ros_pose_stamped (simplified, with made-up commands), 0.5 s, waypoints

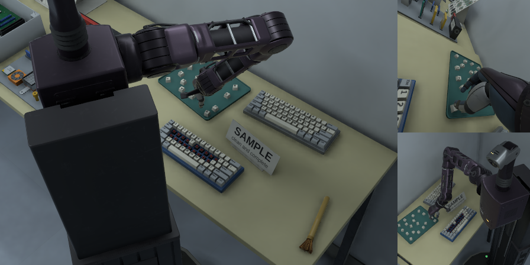R 306 -338 71, 0 1 -100, 100 -9 0, 11, tips 13 23 104, 13 56 105, 6 36 62, -8 33 55, -18 33 50. Base. Camera -781 -10 1260, 62 -18 -76, -31 -95 -2
pose: {position: {x: 0.3065, y: -0.3377, z: 0.0708}, orientation: {x: -0.739, y: -0.674, z: -0.003, w: 0.002}}
gripper: {position: 0.0108}
thumb: {thumb_x: 0.0126, thumb_y: 0.0226, thumb_z: 0.1044}
index: {index_x: 0.0125, index_y: 0.0558, index_z: 0.1054}
middle: {middle_x: 0.0055, middle_y: 0.0364, middle_z: 0.0621}
ring: {ring_x: -0.0079, ring_y: 0.0331, ring_z: 0.0549}
little: {little_x: -0.0178, little_y: 0.0330, little_z: 0.0500}
base: {forward: 0.0000, left: 0.0000, turn_left: 0.000}

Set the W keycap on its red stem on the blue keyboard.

pose: {position: {x: 0.3680, y: -0.3694, z: 0.0550}, orientation: {x: -0.830, y: -0.557, z: 0.002, w: -0.002}}
gripper: {position: 0.0114}
thumb: {thumb_x: 0.0128, thumb_y: 0.0231, thumb_z: 0.1044}
index: {index_x: 0.0124, index_y: 0.0557, index_z: 0.1054}
middle: {middle_x: 0.0055, middle_y: 0.0364, middle_z: 0.0615}
ring: {ring_x: -0.0079, ring_y: 0.0330, ring_z: 0.0550}
little: {little_x: -0.0176, little_y: 0.0330, little_z: 0.0501}
base: {forward: -0.0001, left: 0.0000, turn_left: 0.000}
